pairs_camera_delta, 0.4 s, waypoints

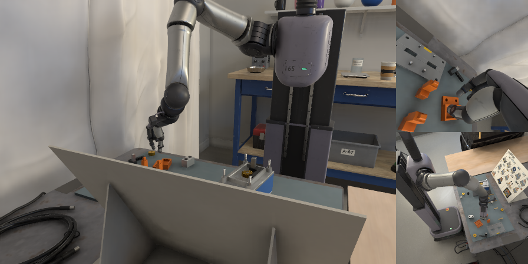R -131 50 897, 2 95 31, -69 -22 70, 10, tips 12 23 104, 13 56 105, 6 36 62, -8 34 55. Base. Camera 1146, 0 -95 -31

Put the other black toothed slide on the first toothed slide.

position x=-93 y=+6 z=+73 rotation rx=-0.2 ry=+2.6 rz=+1.9 grip=-1 thumb thumb_x=+0 thumb_y=+1 thumb_z=+0 index index_x=+0 index_y=+0 index_z=+0 middle middle_x=+0 middle_y=+0 middle_z=+0 ring ring_x=+0 ring_y=+0 ring_z=+0 | base forward=+0 left=+0 turn_left=+0.0
